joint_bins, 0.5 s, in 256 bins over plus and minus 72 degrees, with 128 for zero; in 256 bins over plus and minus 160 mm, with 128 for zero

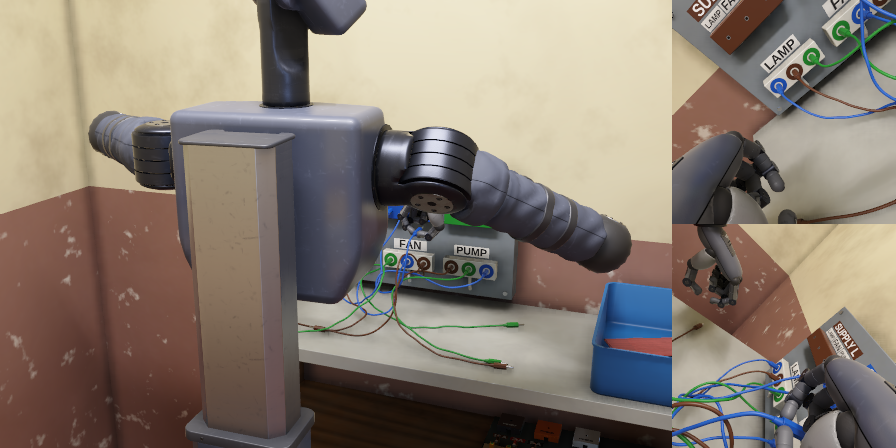R joints 50 46 -54 106 86 -48 -33, 525 -79 192, 20 28 -94, 26 91 32, 0, tips 18 37 105, 19 56 108, 7 45 62, -10 43 55, -22 42 51. L joints 90 54 -125 137 18 -74 102, 422 198 111, 9 6 -99, -100 2 -9, 8, tips 17 -30 107, 18 -64 108, 6 -44 74, -10 -41 66, -22 -40 59. Torso joints 760. Base. Camera -971 -456 673, 90 34 -28, 35 -94 -2

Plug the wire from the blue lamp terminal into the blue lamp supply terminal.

135 114 130 103 146 117 97 0 128 128 128 128 128 128 128 128 128 128 128 128 128 128 128 98 126 128 128 111 105 152 22 128 128 128 128 128 128 128 128 128 128 128 128 128 128 128 129 128 128 128
